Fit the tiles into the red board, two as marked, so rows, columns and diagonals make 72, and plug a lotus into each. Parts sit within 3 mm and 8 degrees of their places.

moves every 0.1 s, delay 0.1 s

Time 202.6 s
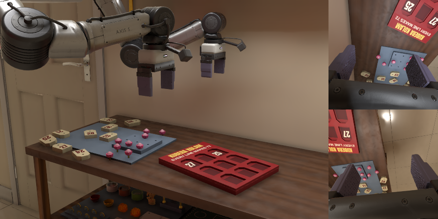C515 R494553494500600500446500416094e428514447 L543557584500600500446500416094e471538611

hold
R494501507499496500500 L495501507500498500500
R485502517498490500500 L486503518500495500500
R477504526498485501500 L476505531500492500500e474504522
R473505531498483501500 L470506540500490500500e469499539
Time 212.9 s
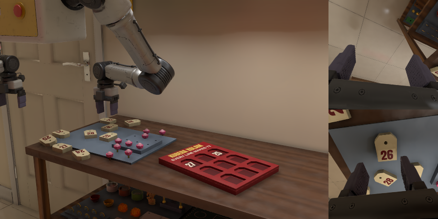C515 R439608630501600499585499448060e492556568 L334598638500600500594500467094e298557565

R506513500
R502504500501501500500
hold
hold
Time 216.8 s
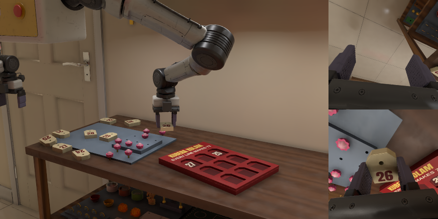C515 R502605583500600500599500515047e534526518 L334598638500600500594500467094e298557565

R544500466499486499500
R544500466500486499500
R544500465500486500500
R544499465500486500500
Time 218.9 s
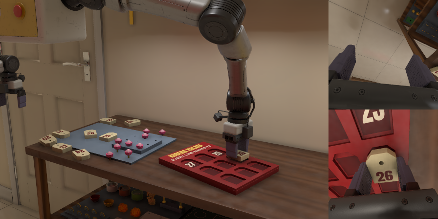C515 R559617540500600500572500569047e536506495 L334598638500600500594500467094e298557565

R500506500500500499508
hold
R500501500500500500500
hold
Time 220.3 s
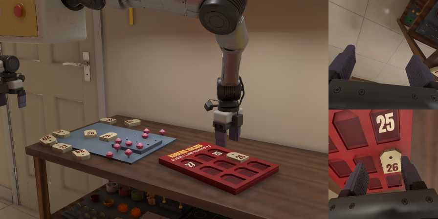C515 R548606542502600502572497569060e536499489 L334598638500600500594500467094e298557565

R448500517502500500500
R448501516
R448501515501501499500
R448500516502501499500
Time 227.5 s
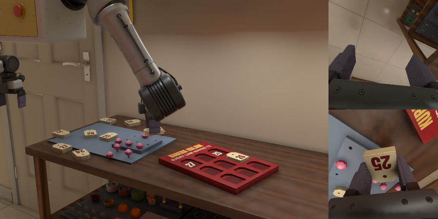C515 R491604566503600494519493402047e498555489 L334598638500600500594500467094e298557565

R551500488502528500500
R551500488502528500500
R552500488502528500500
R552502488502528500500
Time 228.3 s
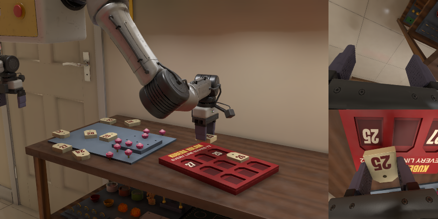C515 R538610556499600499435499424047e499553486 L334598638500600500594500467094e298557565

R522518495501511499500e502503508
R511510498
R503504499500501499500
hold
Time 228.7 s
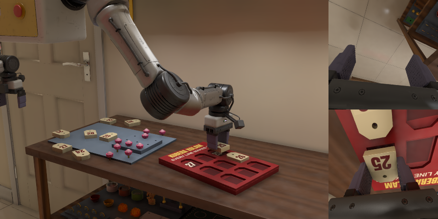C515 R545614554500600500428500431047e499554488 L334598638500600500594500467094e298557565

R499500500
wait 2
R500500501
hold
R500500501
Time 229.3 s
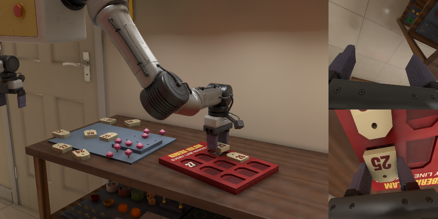C515 R544614555500600500428500431047e499554488 L334598638500600500594500467094e298557565

hold
hold
R500504500
R499509500
R499510500
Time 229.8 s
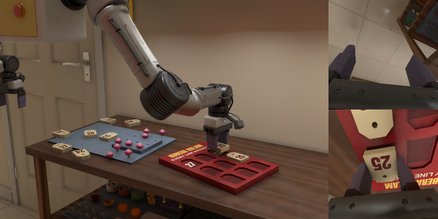C515 R544616555500600500428500431047e499554488 L334598638500600500594500467094e298557565

R500509500500500500510
R500506500500500500508
hold
R500501500
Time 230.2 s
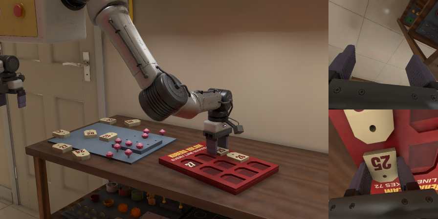C515 R544619555500600500428500431055e498555489 L334598638500600500594500467094e298557565

hold
hold
hold
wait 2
R498486500
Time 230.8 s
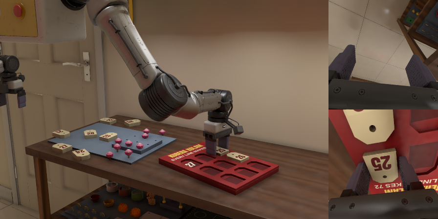C515 R544619555500600500428500431055e498555489 L334598638500600500594500467094e298557565

R494474501500500500505
R479473503500499500500
R462478506500498500500
R451488508500497500500
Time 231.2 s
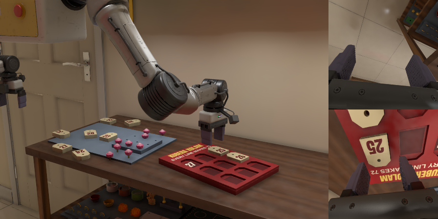C515 R535608556501600500429501430060e496554484 L334598638500600500594500467094e298557565

R448497509
R447500509500498501500
R448500509500497501500e480507496
R448501509e481507498
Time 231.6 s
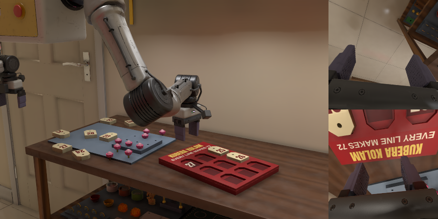C515 R515607559500600501431501427060e489557482 L334598638500600500594500467094e298557565

R448501509500498500500
R447500509500497500500
R447500508
R448500508500498501500
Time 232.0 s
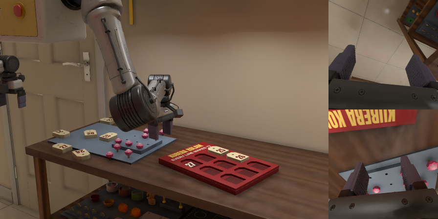C515 R492607563501600500434501425060e479560482 L334598638500600500594500467094e298557565

R448500509500497501500e476510506
R448500509500497500500e476509507
R448500509500498500500e474509508
R448500509500498501500e472509509
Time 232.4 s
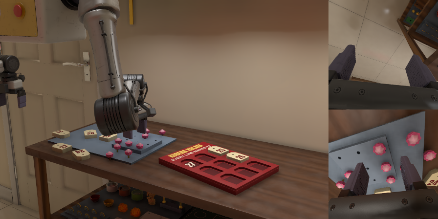C515 R469607566500600500437501423060e468565484 L334598638500600500594500467094e298557565

R448501509500498501500e471508510
R448500509500497500500e470507510
R448500508e470505511
R447500508500498500500e470504511
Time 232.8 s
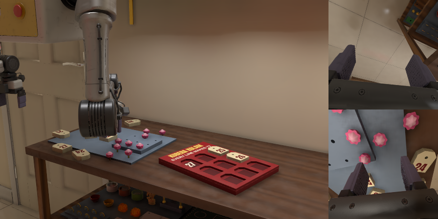C515 R446607570500600500440500420060e455568488 L334598638500600500594500467094e298557565

R448501509500497500500e470504512
R448500509e469503513
R448500509500498501500e469501513
R449503508500497501500e471500513
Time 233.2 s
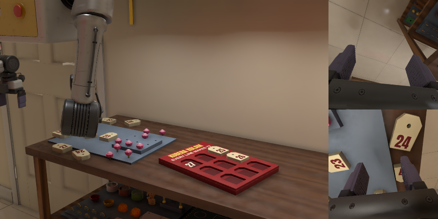C515 R423607573501600500442500418060e442570493 L334598638500600500594500467094e298557565

R452507508e473499513
R462510506500499500500e480499510
R474511504500499500500
R487507502
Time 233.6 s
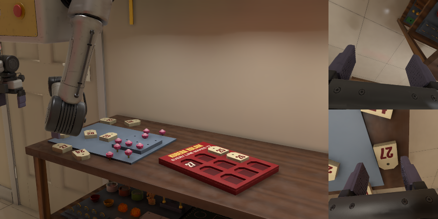C515 R403611576501600500445500417060e429570498 L334598638500600500594500467094e298557565

hold
hold
hold
hold
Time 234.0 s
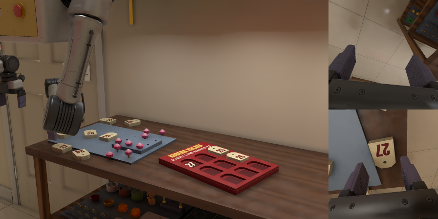C515 R402612576500600500445500417060e428570499 L334598638500600500594500467094e298557565

hold
R501501499
hold
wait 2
R500511500
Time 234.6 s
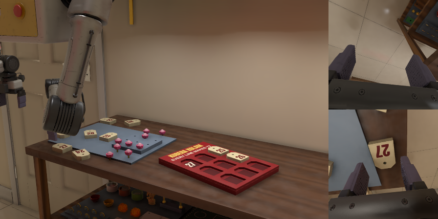C515 R402612576500600500445500417060e429570498 L334598638500600500594500467094e298557565

R500521500
R500522500
R500518500500499500479
R500512500
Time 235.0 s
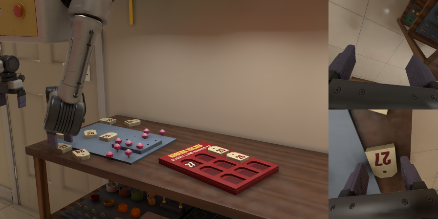C515 R402621576500600500445500416060e429570499 L334598638500600500594500467094e298557565

R500505500
R500501500
hold
hold
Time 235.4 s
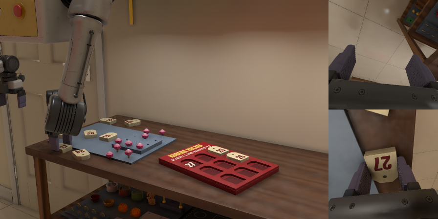C515 R402622576500600500446500416048e430570499 L334598638500600500594500467094e298557565

hold
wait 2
R501487500e501500499
R503473499500501500500e501499497
R512464495500502500500e502498493
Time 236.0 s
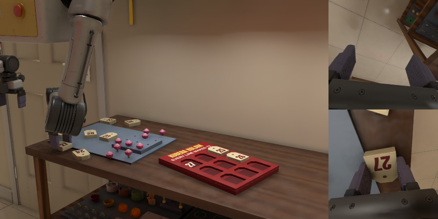C515 R403618576500600500445500416047e430570499 L334598638500600500594500467094e298557565

R523463491500502500500e507498488
R536474486500503500500e517498483
R545488481e525497479
R550497480499502500500e530495476
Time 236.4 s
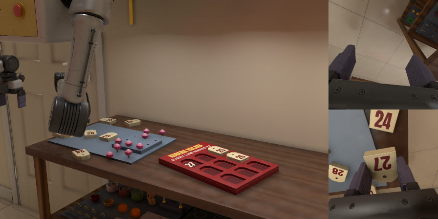C515 R414605571500600500442500418047e434569494 L334598638500600500594500467094e298557565

R550500480499503500500e531493477
R549501480500503499500e532492476
R549500480500503499500e532490477
R549500480500503500500e532488478
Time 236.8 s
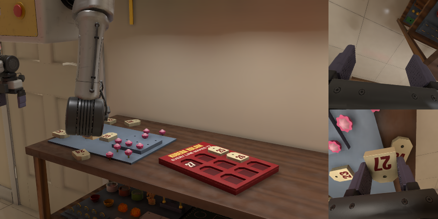C515 R439605562500600500439500421047e451565481 L334598638500600500594500467094e298557565

R549500481500502500500e532486478
R549500481500502499500e532484479
R549500480500503499500e531482479
R549500480500503500500e530480480
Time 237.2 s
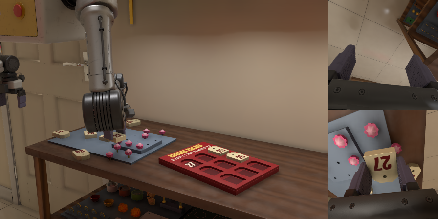C515 R461605553500600500436500424047e465558472 L334598638500600500594500467094e298557565

R549500480500502500500e529479482
R549500480500502500500e527478483
R549500480500503500500e526477484
R549500481500503499500e525477486
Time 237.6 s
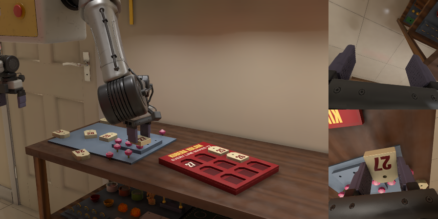C515 R480605546499600500433500426047e475551466 L334598638500600500594500467094e298557565

R549500481500503499500
R549502480500502500500
R548504480499502500500
R546511481499503500500
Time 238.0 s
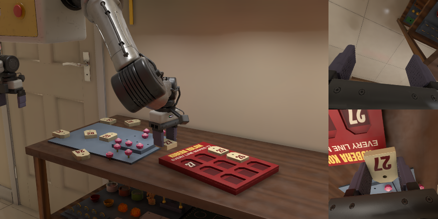C515 R502606538500600500430500428047e485541460 L334598638500600500594500467094e298557565

R542517484500503499500e512492500
R533519487
R523516491
R511510496
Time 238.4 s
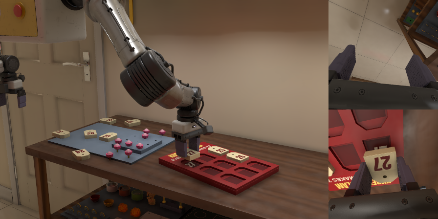C515 R518613531500600500428500431047e490537460 L334598638500600500594500467094e298557565

hold
hold
hold
R500504500500501501500
R500508500
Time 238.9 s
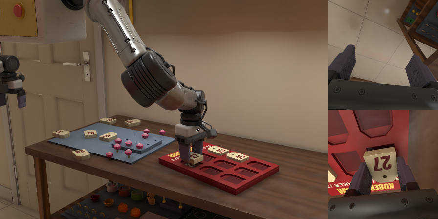C515 R520614531500600500428500430047e491538461 L334598638500600500594500467094e298557565

R499510500
R499509500500500500510
R500506500500500500508
R500503500
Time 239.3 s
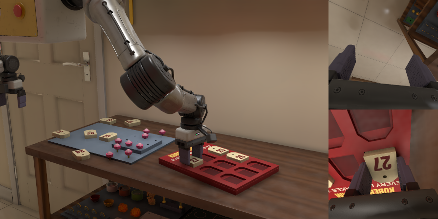C515 R520618531499600500428499431047e490540462 L334598638500600500594500467094e298557565

hold
hold
hold
hold
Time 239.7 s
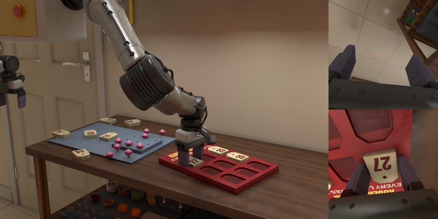C515 R520619531500600500428500431055e489540462 L334598638500600500594500467094e298557565

hold
R499486501500501500500
R495473505500502500505
R482473514500503500500
R468479526500505500500e494510506
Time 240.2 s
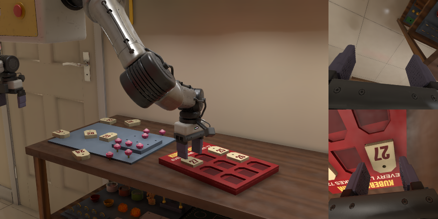C515 R517610533500600500426500433055e489539461 L334598638500600500594500467094e298557565

R460489533500506501500
R459497535500506500500
R458500536500506500500
R458500535500506500500
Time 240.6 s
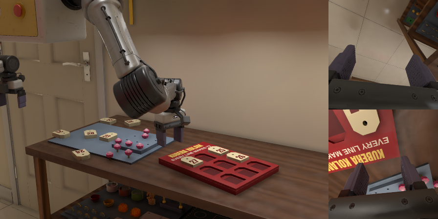C515 R501608546500600500421500439060e485547466 L334598638500600500594500467094e298557565

R458500535500506500500e480530529
R458500535500506500500e479528531
R459500535500506500500e475527533
R458500536500506501500e472525534
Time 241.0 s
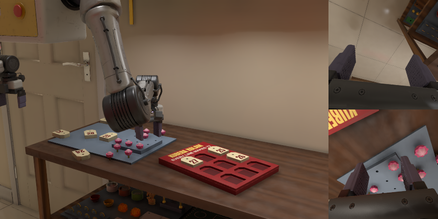C515 R480607563500600500415500448060e472563482 L334598638500600500594500467094e298557565

R457500535500506501500e472522535
R458500535500506500500e471519535
R459501535500506500500e470517535
R459500535501505500500e460514536
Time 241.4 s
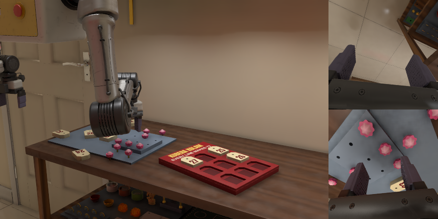C515 R461608579500600500410500456060e459572498 L334598638500600500594500467094e298557565

R458500535501505500500e443510536
R457500535500506500500e432503538
R457500535500506500500e432497538
R458500535500506500500e451495534
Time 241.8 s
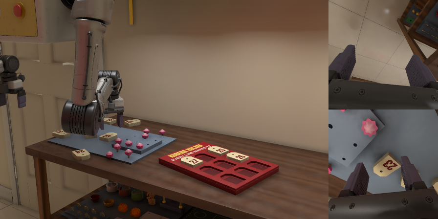C515 R442608594500600500407500464060e432574514 L334598638500600500594500467094e298557565

R459502534500506500500e483499531
R463504532500505500500e506502528
R471508526500504500500e512503523
R478510518e510502517
